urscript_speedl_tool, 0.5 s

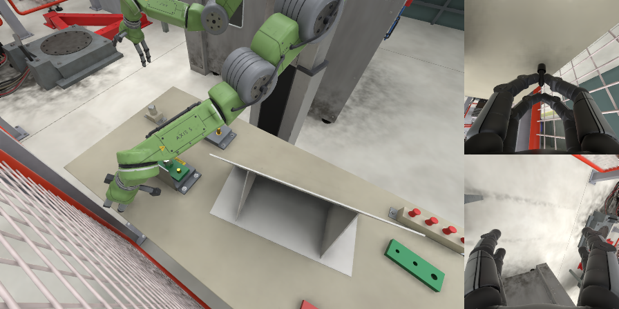R -447 527 939, -38 90 21, -83 -43 35, 126, tips 18 -74 147, 18 74 147, -18 74 147, -18 -74 147. L -334 600 262, -55 83 4, -7 0 -100, 3, tips 18 9 146, 18 -10 147, -18 -5 145, -18 5 145. Base. Camera 643, 1 82 58, 100 -1 0

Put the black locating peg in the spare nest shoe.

speedl(in_tool([0.000, 0.000, 0.000, 0.00, 0.00, 0.00]), a=5) # right
rq_move(0) # right
set_thumb([0.000, 0.000, 0.000]) # right
set_index([0.000, 0.000, 0.000]) # right
set_middle([0.000, 0.000, 0.000]) # right
set_ring([0.000, 0.000, 0.000]) # right
speedl(in_tool([-0.098, -0.083, -0.101, -0.02, 0.00, -0.02]), a=5) # left
rq_move(255) # left
set_thumb([0.000, 0.000, 0.000]) # left
set_index([0.000, 0.000, 0.000]) # left
set_middle([0.000, 0.000, 0.000]) # left
set_ring([0.000, 0.000, 0.000]) # left
set_base([0.000, 0.000, 0.000])
